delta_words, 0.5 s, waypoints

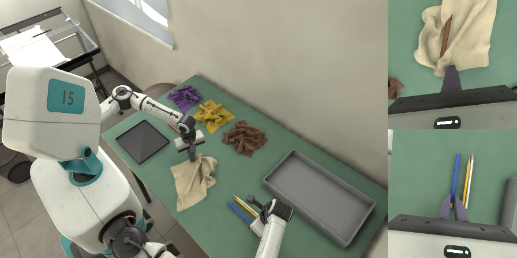R 162 1008 346, -16 97 18, 73 0 68, 13. L -85 1011 673, 0 100 0, -92 0 -39, 0. Base. Camera 1025, -6 76 65, 100 7 0

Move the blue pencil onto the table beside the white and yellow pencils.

R up 2 tipaway 0 open 15 L right 0 B500500500
